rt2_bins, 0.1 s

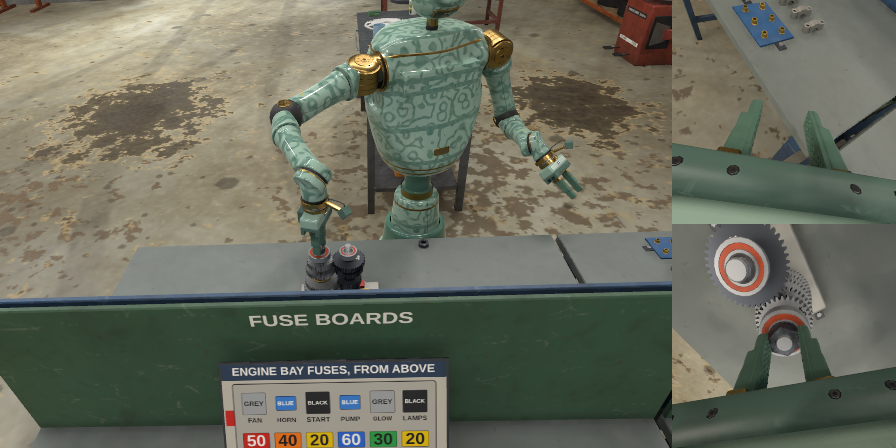R 445 -558 227, 0 0 -100, 78 -63 0, 29. L 430 332 127, 74 36 -57, 45 -89 2, 45. Base. Camera 1368 -845 1018, -75 27 -60, 38 92 -5

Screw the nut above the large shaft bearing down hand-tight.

0 128 128 128 128 129 120 255 128 128 128 128 128 128 151 128 128 128
